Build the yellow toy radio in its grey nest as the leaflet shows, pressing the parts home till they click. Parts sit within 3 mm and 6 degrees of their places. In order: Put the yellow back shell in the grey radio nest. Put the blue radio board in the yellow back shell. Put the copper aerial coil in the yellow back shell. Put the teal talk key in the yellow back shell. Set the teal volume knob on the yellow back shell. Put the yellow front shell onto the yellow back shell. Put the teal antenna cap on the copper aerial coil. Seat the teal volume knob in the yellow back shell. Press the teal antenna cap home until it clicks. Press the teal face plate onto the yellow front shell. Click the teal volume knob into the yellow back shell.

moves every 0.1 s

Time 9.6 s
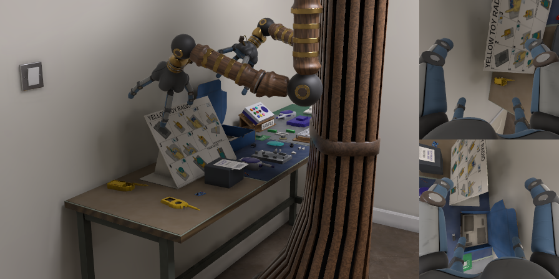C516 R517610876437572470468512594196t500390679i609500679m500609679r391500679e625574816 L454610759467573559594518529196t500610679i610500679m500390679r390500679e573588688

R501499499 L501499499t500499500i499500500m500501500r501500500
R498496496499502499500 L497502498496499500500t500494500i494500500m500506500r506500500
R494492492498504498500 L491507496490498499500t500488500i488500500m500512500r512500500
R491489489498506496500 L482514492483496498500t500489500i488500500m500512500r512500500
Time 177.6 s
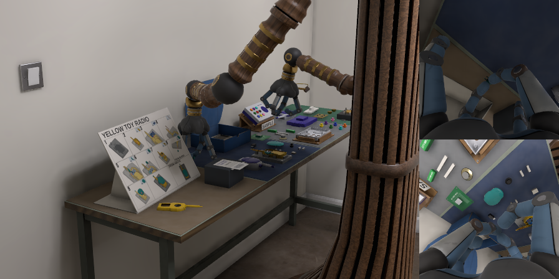C516 R576660890480598505452495412000t500524655i535500632m500539643r466500632e667615818 L479685819494600493558509581006t500512664i616500677m500487663r376500674e514594727

Rt500508481m500513507
Rt500509478m500513507
Rt500506478m500514506
Rt500503485m500515505
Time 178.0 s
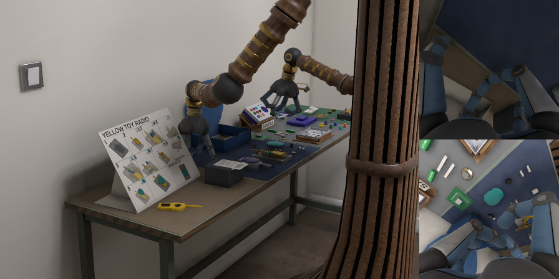C516 R576660890480598505452495412002t500534627i535500632m500556652r466500632e667615818 L479685819494600493558509581006t500512664i616500677m500487663r377500674e514594727

Rt500501491m500513504
Rm500510504
Rm500507504
Rm500506504
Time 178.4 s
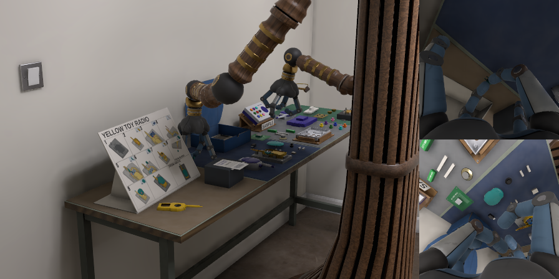C516 R576660890480598505452495412015t500535622i535500632m500569658r466500632e667615818 L479686819494600493558509581006t500512664i616500677m500487663r377500674e514594727

R501499499m500506504
Rm500506504
Rm500506503
R501499499m500506503
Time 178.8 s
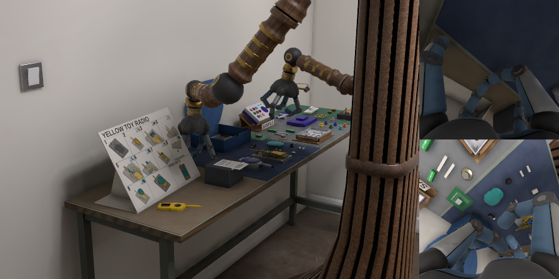C516 R576660890480598505452495412022t500535622i535500632m500576662r466500632e667615818 L479686819494600493558509581006t500512664i616500677m500487663r377500674e514594727

Rm500506503
Rm500506503
R502500502499500498500m500506503 L501496500500502500500
R504502508498499494500m500506502 L502490500500507499500
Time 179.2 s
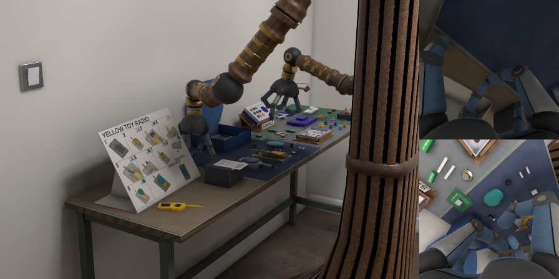C516 R577660890482598504453495412030t500535622i535500632m500584666r466500632e665615818 L480684819494600493560509580006t500512664i616500677m500487663r377500674e514594727

R507505516497499490500m500506502 L505487501500515499500e491494496
R510508523497498485500m500506502 L508488502500523499500e489492496
R511509526496497482500m500506502 L510490503500528498500e489492496
R511509526495497481500m500506502 L512492504501529498500e490493496
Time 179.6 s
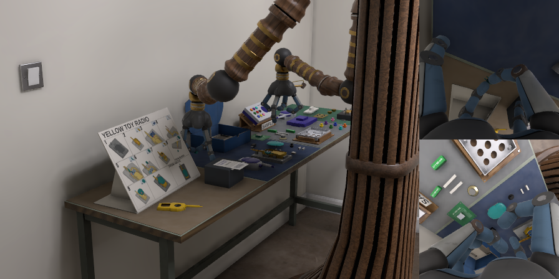C516 R582664901503600497455499411038t500535622i535500632m500592669r466500632e644617820 L483680821494600495584507553006t500512664i616500677m500487663r377500674e510592724

R512510527495498480500m500506501 L513493504501529499500e491493495
R513509527496497480500m500507501 L515492504502530500500e492493494
R512508525497497481500m500507501 L519493505502530501500e492494493
R510506520498498485500m500507501 L521493505503530502500e492494493
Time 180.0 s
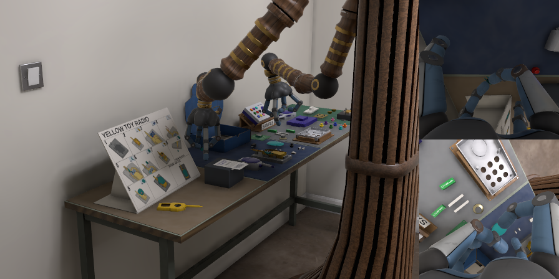C516 R588669912530595489459503409047t500535622i535500632m500601670r466500632e616612825 L490677823492600501599508510006t500512664i616500677m500487663r377500674e507589720

R507503513499498491500m500507500 L524493506504531503500e493494492
R503500506501499496500m500507500 L526492507504531504500e493493493
Rm500507500 L528493507503530504500e491492496
Rm500507500 L532494508503530504500e490491500
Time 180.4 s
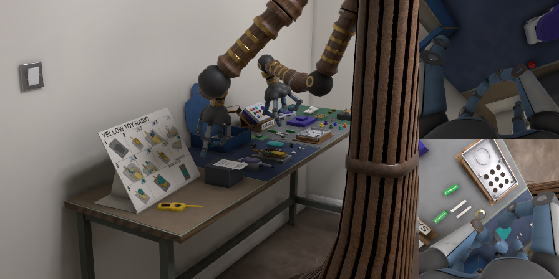C516 R589669914535593489460505408056t500535622i535500632m500610670r466500632e611610829 L502674827489599511592515464006t500512664i616500677m500487663r377500674e503586717

Rm500507500 L534494509501531503500e489489507
Rm500507499 L536495511497531501500e488486521
R501500500m500507499 L537496513493530499500e489484533
Rm500507498 L536498513492530499500e491484539
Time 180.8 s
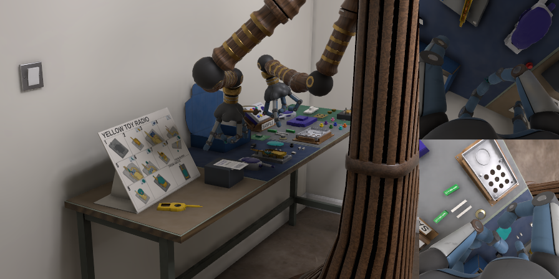C516 R589669914536593490460505408065t500535622i535500632m500619669r466500632e611610828 L518672832493599510565513425006t500512664i616500677m500487663r377500674e499581724

Rm500507498 L535499512492530498500e494485539
Rm500507498 L534499512493530498500e497486537
Rm500506498 L533498512495531499500e499486535
Rm500506498 L533498511497531499500e501487533
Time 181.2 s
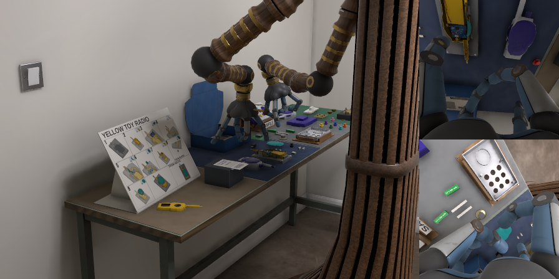C516 R589669914535593490460505408073t500535622i535500632m500627667r466500632e612610828 L533672837497600503523504403006t500512664i616500677m500487663r377500675e497574741

Rm500506498 L533499511497531499500e503488532
Rm500506498 L532500510498531499500e505489532
Rm500506497 L532501511498531498500e506489531
L532501511499531498500e508490530
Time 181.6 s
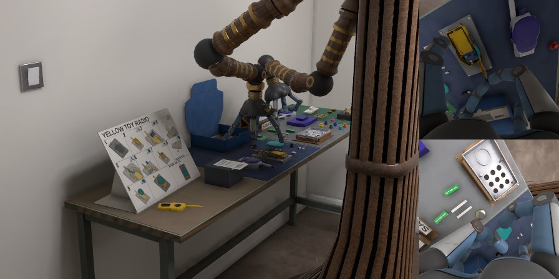C516 R589669914536593490460505408081t500535622i535500632m500635664r466500632e612610828 L547673843499600500475500403006t500512664i616500677m500487663r377500675e499569755

L530501510499529499500
L525503508500525499500
L519506505500518499500
L509510502500509500500
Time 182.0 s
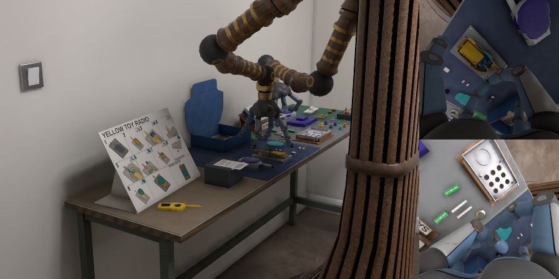C516 R589669914535593490460505408082t500535622i535500632m500636663r466500632e612610828 L557675846500600499445500417006t500512664i616500677m500487663r377500675e503567765

L503511500
L501506499
hold
Lm500514489
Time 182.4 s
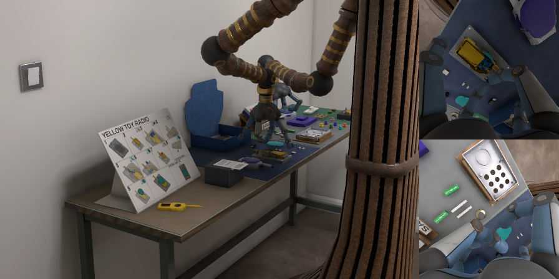C516 R589669914535593490460505408082t500535622i535500632m500636663r466500632e612610828 L557678846500600499444500417006t500512664i616500677m500487663r377500675e505568766

hold
hold
L499506497500499500500
L499512496501499500500
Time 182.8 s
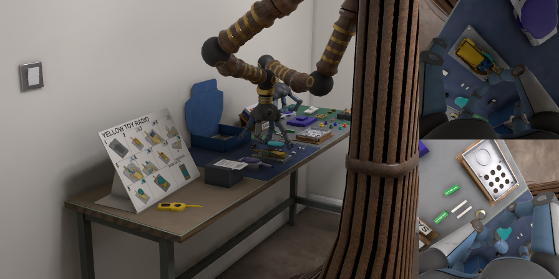C516 R589669914535593490460505408082t500535622i535500632m500636663r466500632e612610828 L557680846500600499445500416006t500512663i616500677m500487663r377500675e505568765

L500514497e503505500
L499513498
L499510498
L501507499
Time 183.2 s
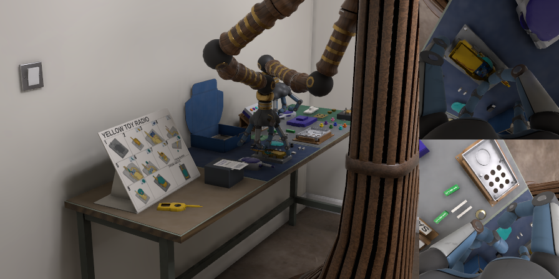C516 R589669914535593490460505408082t500535622i535500632m500636663r466500632e612610828 L557685845500600500445500416006t500512663i616500677m500487663r377500675e507571765

L501503499
hold
hold
hold
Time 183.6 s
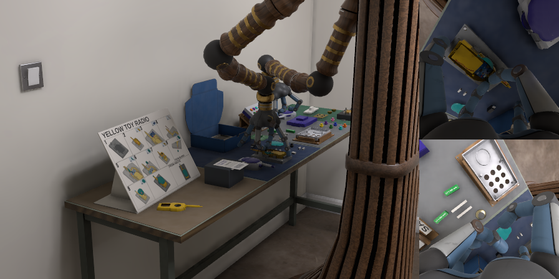C516 R589669914535593490460505408082t500535622i535500632m500636663r466500632e612610828 L557686845500600500445500416006t500512663i616500677m500487663r377500675e507571765

L500501499
hold
L500501499
L500501499
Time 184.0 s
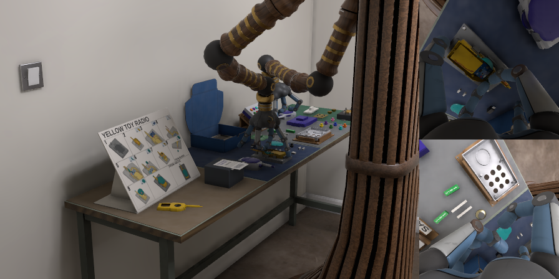C516 R589669914535593490460505408082t500535622i535500632m500636663r466500632e611610828 L557686846500600500445500416006t500512663i616500677m500487663r377500675e508571765

L501501498
hold
hold
hold
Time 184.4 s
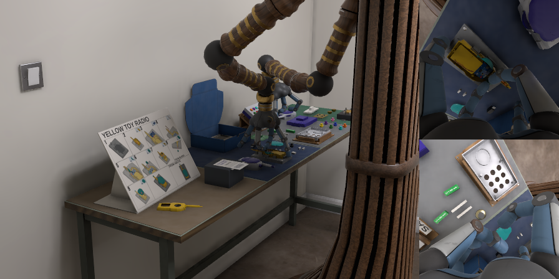C516 R589669914535593490460505408082t500535622i535500632m500636663r466500632e611610828 L557686846500600500445500416006t500512663i616500677m500487663r377500675e508572765

R496503493500499500500
R490508487
R484513480500498501500
R480516475500498503500
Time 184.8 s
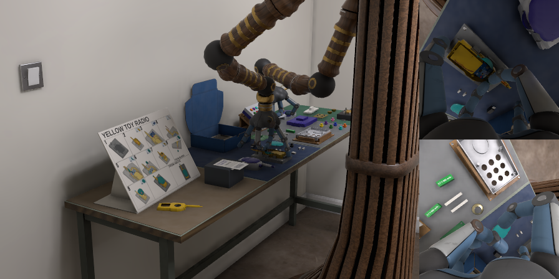C516 R584674908535593490462504408082t500535622i535500632m500636663r466500632e613611826 L557686846500600500445500416006t500512663i616500677m500487663r377500675e508572765

R478518472500498503500
R478519472500498503500
R478519472500498503500 L500501499
R478518473500498503500
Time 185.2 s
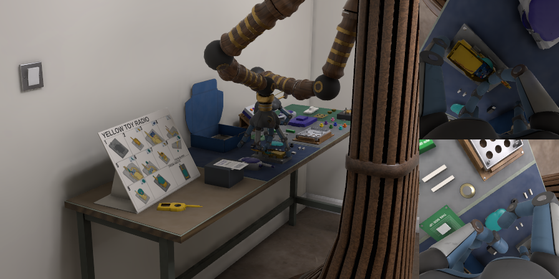C516 R574683897532594492465504406082t500535622i535500632m500636663r466500632e617613822 L557686846500600500445500416006t500512663i616500677m500487663r377500675e508572765

R481514475500498502500
R485509478500499502500
R489506482
R492504485
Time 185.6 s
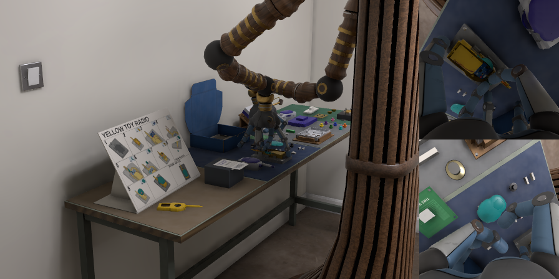C516 R567687888530595493466503406082t500535622i535500632m500636663r466500632e620614819 L557686846500600500445500416006t500512663i616500677m500487663r377500675e508572765

R493502486
R494501487
R496501489
R497500491
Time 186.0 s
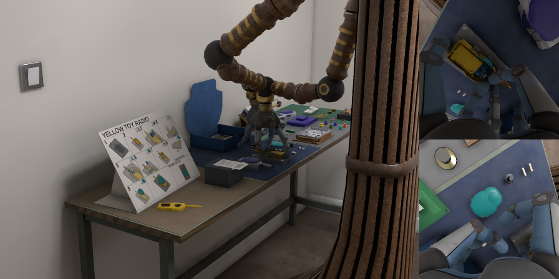C516 R565688883530595493466503406082t500535622i535500632m500636663r466500632e621614818 L557686846500600500445500416006t500512663i616500677m500487663r377500675e508572765

R497499492
R497499492
hold
hold
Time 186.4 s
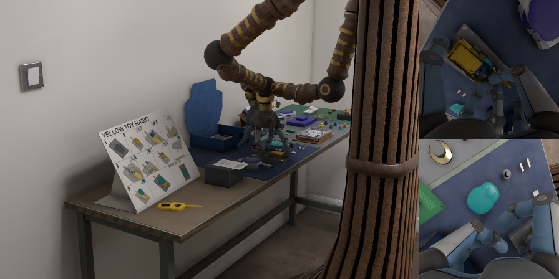C516 R564688881530595492466503406082t500535622i535500632m500636663r466500632e621614818 L557686846500600500445500416006t500512663i616500677m500487663r377500675e508572765

R501500499
hold
hold
R501500499499500501500
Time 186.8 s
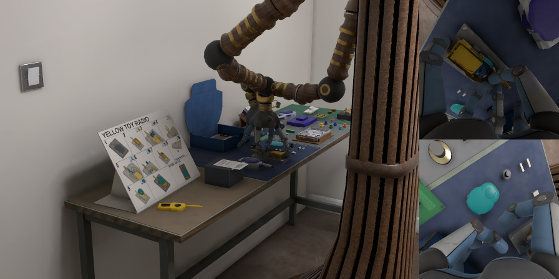C516 R564688881530595492466503406082t500535622i535500632m500636663r466500632e621614818 L557686846500600500445500416006t500512663i616500677m500487663r377500675e508572765

R502501498499501502500
R503502498498501503500
R504503498497501503500
R504504498497502503500
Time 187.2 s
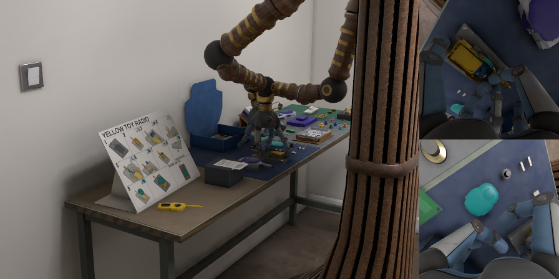C516 R565690880526596488465498407082t500535622i535500632m500636663r466500632e623615818 L557686846500600500445500416006t500512663i616500677m500487663r377500675e508572765

R504505497497503504500
R503504497498502504500
R503502498498501503500
R502501499
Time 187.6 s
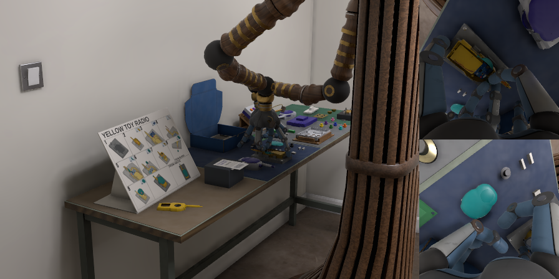C516 R566692880521597484462493408082t500535622i535500632m500636663r466500632e626615818 L557686846500600500445500416006t500512663i616500677m500487663r377500675e508572765

hold
hold
hold
R501499498
hold
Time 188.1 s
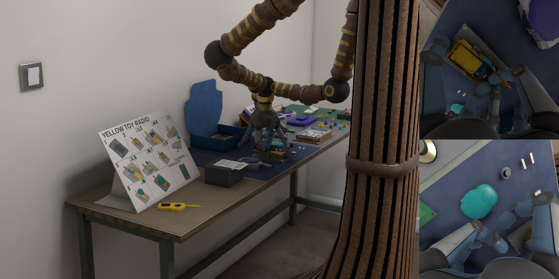C516 R566692880521597484462493408082t500535622i535500632m500636663r466500632e626615818 L557686846500600500445500416006t500512663i616500677m500487663r377500675e508572765

R502499498
hold
hold
hold
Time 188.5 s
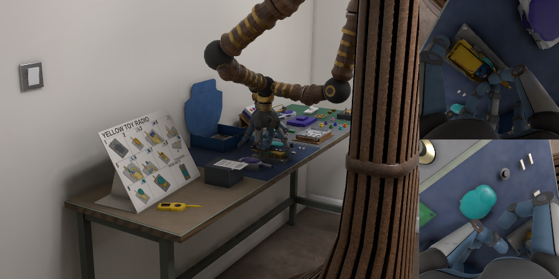C516 R566692879521597484462493408082t500535622i535500632m500637663r466500632e627615818 L557686846500600500445500416006t500512663i616500677m500487663r377500675e508572765

R501500498m500500501
R502500498
Rm501500501
R502499498m502499500
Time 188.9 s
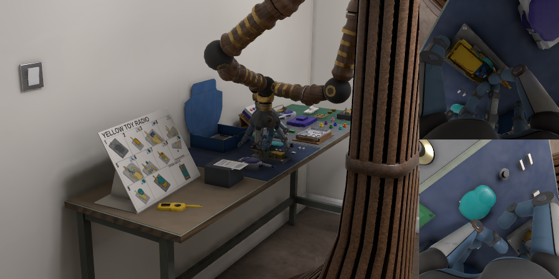C516 R567692879521597484462493408083t500535622i535500632m499637663r466500632e628615818 L557686846500600500445500416006t500512663i616500677m500487663r377500675e508572765

R501499498500500500500m503498500
Rm503499499
Rm504497500
Rm504499500
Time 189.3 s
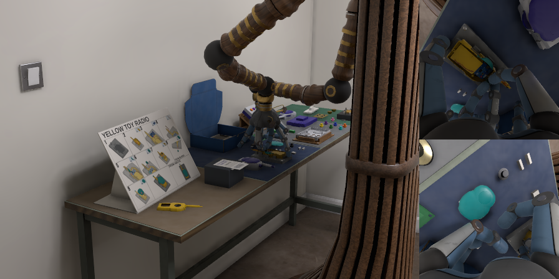C516 R567692879521596484461493408081t500535622i535500632m500635663r466500632e628615818 L557686846500600500445500416006t500512663i616500677m500487663r377500675e508572765

Rm503502499 Lt500492494m500511493r495500497
Rm502505498 Lt500497498m500504498r498500499
Rm501503499 Lt500501500m500499500r499500500
Rm500503499 Lt500502500
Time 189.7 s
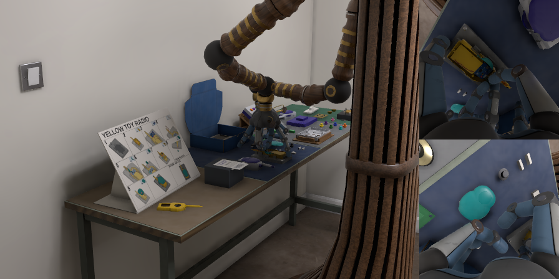C516 R567692879521596484461493408083t500535622i535500632m501637663r466500632e628615818 L557686846500600500445500416006t500512663i616500677m500487663r376500674e508572765

Lt500503500m500497500
Rm499502499 L500500498t500503500m500496500
Rm498500500 Lt500505501i505500498m500495501r498500499
Rm498498501
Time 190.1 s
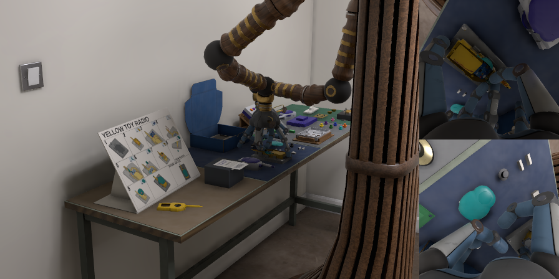C516 R567692879521596484462493408085t500535622i535500632m500639662r466500632e628616818 L557687845500600500445500416012t500515662i617500676m500484663r375500674e508572765

Rm500497501 Lt500504501m500497501r497500498
Rm501498500 Li502500499m500497501
Rm501500500 L500499499
Lt500502502
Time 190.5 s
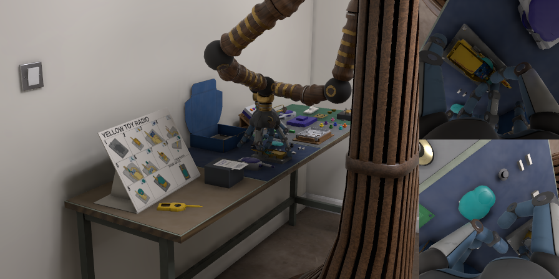C516 R567692879521596484462493408082t500535622i535500632m499636663r466500632e628616818 L557686846500600500445500416017t500518662i621500675m500481663r376500674e508572765

Lt500502502
Lm500501500
Rm501500500 Lm500502500
L501497499
